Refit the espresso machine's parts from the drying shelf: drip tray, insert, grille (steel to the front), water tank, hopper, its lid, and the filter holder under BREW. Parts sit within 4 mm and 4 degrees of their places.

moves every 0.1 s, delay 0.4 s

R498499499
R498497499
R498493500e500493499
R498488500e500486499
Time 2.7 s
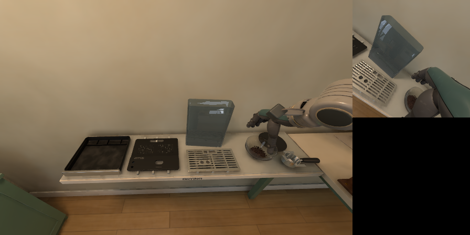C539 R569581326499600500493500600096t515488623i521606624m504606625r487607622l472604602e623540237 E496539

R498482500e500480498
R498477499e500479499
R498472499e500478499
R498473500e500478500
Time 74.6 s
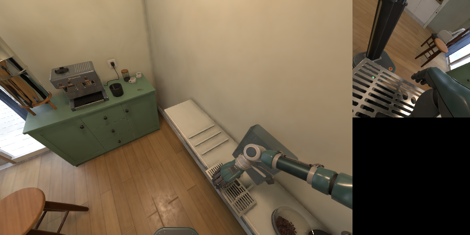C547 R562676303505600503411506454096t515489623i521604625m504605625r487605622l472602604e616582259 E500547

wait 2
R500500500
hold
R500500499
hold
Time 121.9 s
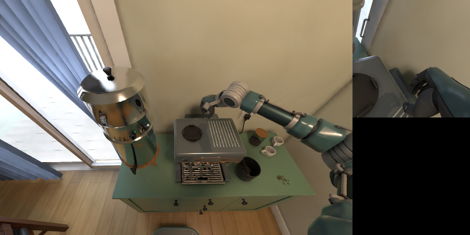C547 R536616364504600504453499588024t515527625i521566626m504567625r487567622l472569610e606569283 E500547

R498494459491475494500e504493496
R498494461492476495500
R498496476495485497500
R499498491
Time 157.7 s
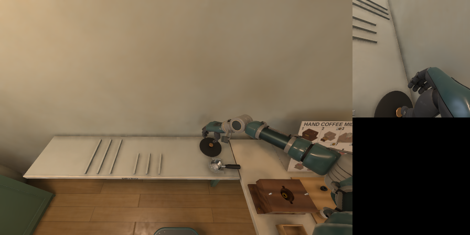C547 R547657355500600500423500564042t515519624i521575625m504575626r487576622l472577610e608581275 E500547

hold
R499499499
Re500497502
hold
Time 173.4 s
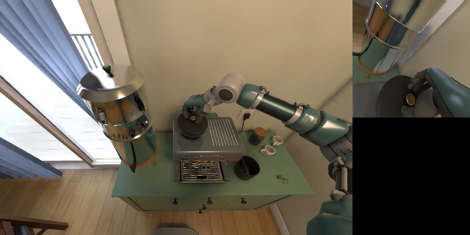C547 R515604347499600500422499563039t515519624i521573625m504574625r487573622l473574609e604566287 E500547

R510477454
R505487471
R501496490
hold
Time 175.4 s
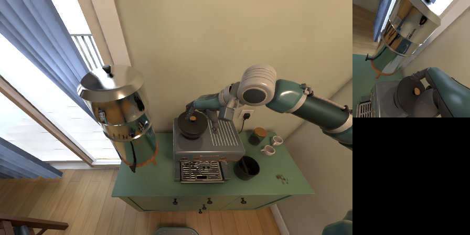C547 R521589328499600500422499563096t515488623i523604625m506606625r490540566l479539563e612558277 E500547

Rl500500499 B487481477
B484476471
B481471466
B478468461
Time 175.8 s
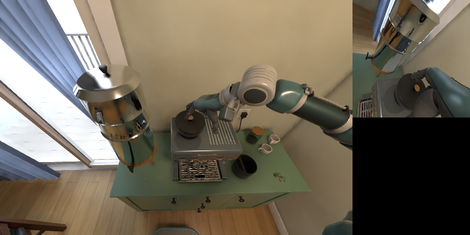C547 R521589327499600500422499563096t515488623i523606624m506606625r490540566l479539561e612558277 E500547

B476465457
B473462452
B471458448
B468456445
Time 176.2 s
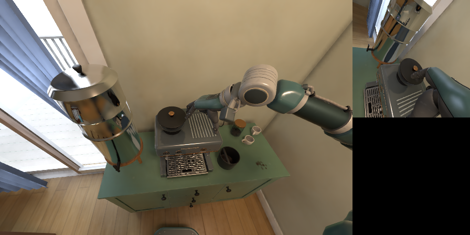C547 R521589327499600500422499563096t515488623i523606624m506606625r490540566l478539560e611558278 E500547

B467454442
B466452440
B465451438
B464450437
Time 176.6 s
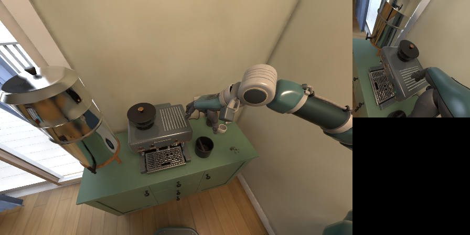C547 R521589327499600500422499563096t515488623i523606624m506606625r490540566l478539560e609558279 E500547

B463450437
B464450437
B464451438
B465452439
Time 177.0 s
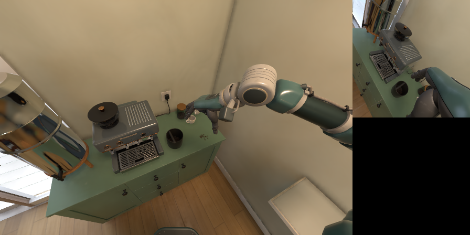C547 R521589327498600500422499563096t515488623i523606624m506606625r490540566l478539560e608558280 E500547

B466453441
B468455444
B470457447
B472460450
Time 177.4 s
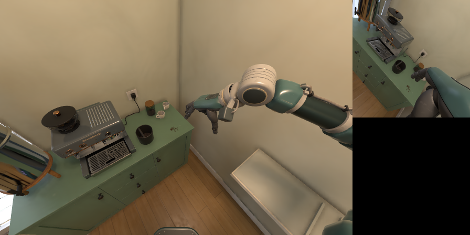C547 R520589327498600500422498563096t515488623i523606624m506606625r490540566l478539560e608558281 E500547

B474463454
B477467459
B480470464
B483474468
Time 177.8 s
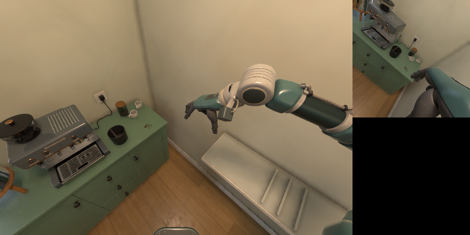C547 R520589328498600501422498563096t515488623i523606624m506606625r490540566l478539560e608558280 E500547

B486479474
B489484480
B492489486
B496493492
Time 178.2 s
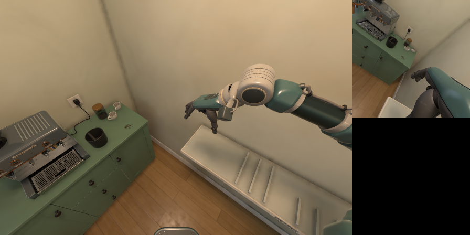C547 R520589328498600501422498563096t515488623i523606624m506606625r490540566l478539560e609558280 E500547

hold
B500497497
B500493493
B500487487
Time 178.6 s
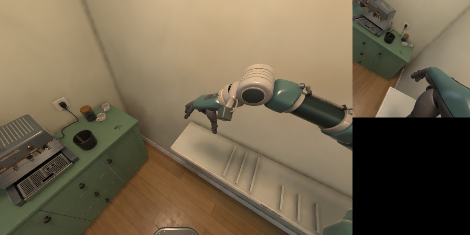C547 R520589328498600501422498563096t515488623i523606624m506606625r490540566l478539560e611558278 E500547

B499482482
B499478477
B499474473
B499471470
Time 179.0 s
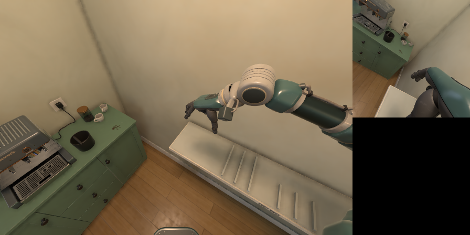C547 R521589328499600500422499563096t515488623i523606624m506606625r490540566l478539560e613558277 E500547

B498467467
B498464463
B497461459
B497458456
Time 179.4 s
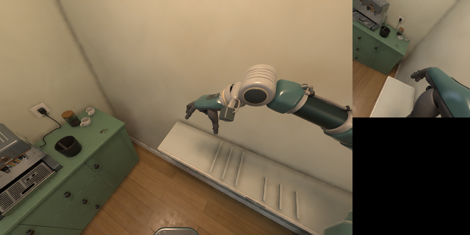C547 R521589328499600500422499563096t515488623i523606624m506606625r490540566l478539560e611558277 E500547

B497455453
B497453451
B497451449
B496450448
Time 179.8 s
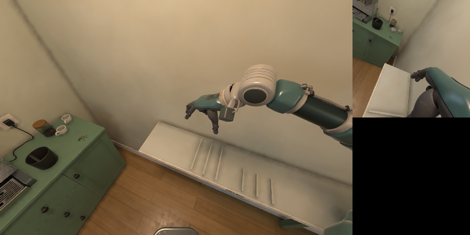C547 R521589327499600500422499563096t515488623i523606624m506606625r490540566l478539560e610558278 E500547

B496449447
B496448446
B496447445
B496447445
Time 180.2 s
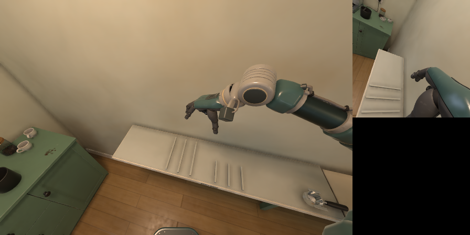C547 R521589327499600500422499563096t515488623i523606624m506606625r490540566l478539560e609558278 E500547

B496448446
B497449447
B497451449
B497452450
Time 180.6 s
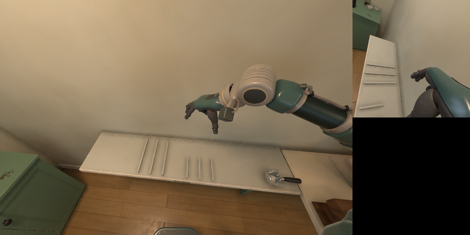C547 R521589327499600500422499563096t515488623i523606624m506606625r490540566l478539560e608558278 E500547

B496454452
B497456454
B497459458
B498462461
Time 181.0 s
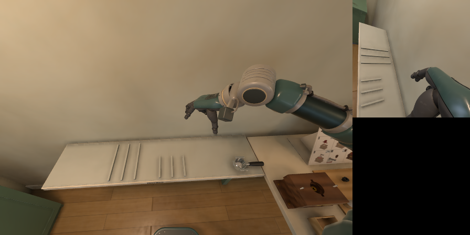C547 R520589327498600500422499563096t515488623i523606624m506606625r490540566l478539560e608558278 E500547

B498465464
B499469467
B499473471
B499477476
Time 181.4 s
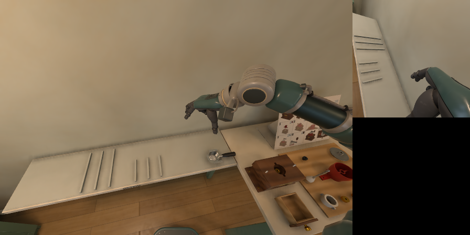C547 R520589328498600500422498563096t515488623i523606624m506606625r490540566l478539560e609558278 E500547

B499481480
B499485485
B500489489
B500494494
